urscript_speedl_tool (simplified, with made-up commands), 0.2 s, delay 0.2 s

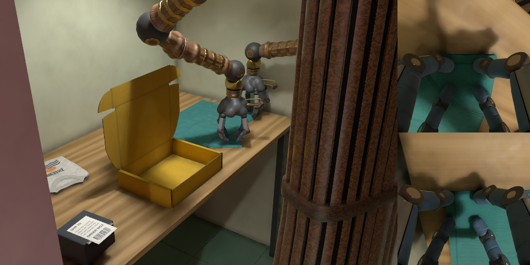R 238 804 1897, 0 100 0, -98 0 -18, 50, tips 0 -35 179, 35 0 179, 0 35 179, -35 0 179. L 131 804 1628, 0 100 -1, 68 0 -74, 49, tips 0 35 179, 34 0 179, 0 -34 179, -34 0 179. Base. Camera 829, 0 43 90, 100 1 0

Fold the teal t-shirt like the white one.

right: speedl(in_tool([0.002, 0.000, 0.005, 0.00, 0.00, 0.00]), a=5)
right: rq_move(191)
right: set_thumb([0.000, 0.000, 0.000])
right: set_index([0.000, 0.000, 0.000])
right: set_middle([0.000, 0.000, 0.000])
right: set_ring([0.000, 0.000, 0.000])
left: speedl(in_tool([0.000, 0.000, 0.004, 0.00, 0.00, 0.00]), a=5)
left: rq_move(190)
left: set_thumb([0.000, 0.000, 0.000])
left: set_index([0.000, 0.000, 0.000])
left: set_middle([0.000, 0.000, 0.000])
left: set_ring([0.000, 0.000, 0.000])
set_base([0.000, 0.000, 0.00])
